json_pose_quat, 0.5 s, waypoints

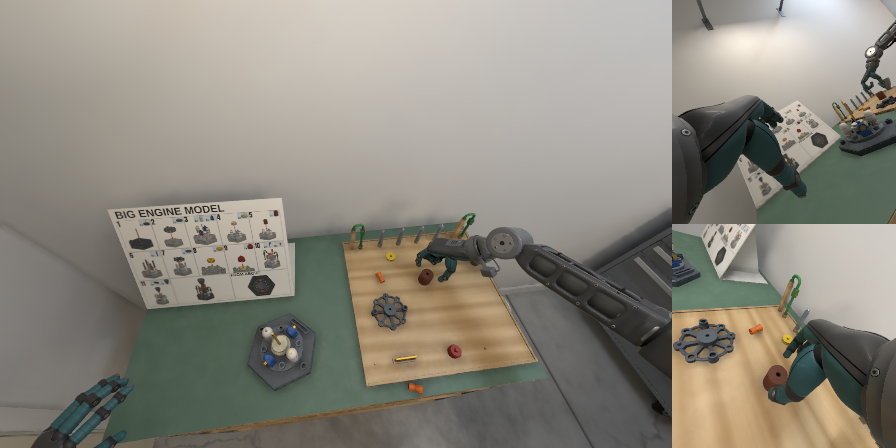R 547 -321 71, -13 16 -98, 76 65 1, 36, tips 15 11 125, 15 82 125, 7 43 74, -10 40 66. L 299 376 150, 64 -42 -64, -55 34 -76, 96, tips 15 12 123, 21 -106 124, 4 -106 125, -13 -107 122. Base. Camera 235 -9 721, 62 -8 -78, -12 -99 0
{"right": {"position": [0.547, -0.321, 0.071], "rotation": [0.091, -0.418, -0.903, -0.046], "gripper": 0.036, "thumb": [0.015, 0.011, 0.125], "index": [0.015, 0.082, 0.125], "middle": [0.007, 0.043, 0.074], "ring": [-0.010, 0.040, 0.066]}, "left": {"position": [0.299, 0.376, 0.150], "rotation": [0.196, -0.436, 0.795, -0.373], "gripper": 0.096, "thumb": [0.015, 0.012, 0.123], "index": [0.021, -0.106, 0.124], "middle": [0.004, -0.106, 0.125], "ring": [-0.013, -0.107, 0.122]}, "base": [0.000, 0.000, 0.000]}

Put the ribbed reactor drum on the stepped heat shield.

{"right": {"position": [0.546, -0.319, 0.049], "rotation": [0.094, -0.418, -0.903, -0.040], "gripper": 0.026, "thumb": [0.015, 0.018, 0.125], "index": [0.015, 0.073, 0.125]}}
